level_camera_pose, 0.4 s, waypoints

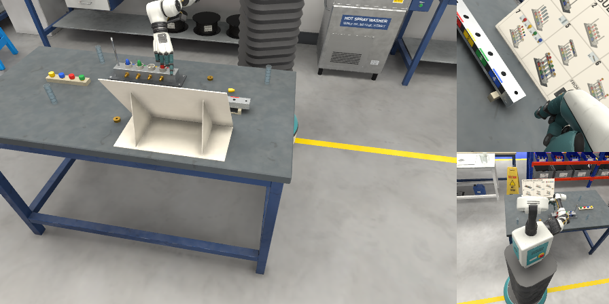R -246 695 1199, -1 100 -1, 27 -1 -96, 67, tips 15 -11 123, 15 100 125, 6 43 75, -10 40 66, -21 39 60. Base. Camera 1663, 1 71 70, 100 -1 0
R438674550499600499527499404067t500500500i500500500m500500500r500500500l500500500 B500500500

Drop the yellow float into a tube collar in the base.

R461677547491600498517499402038t500524501i500482500
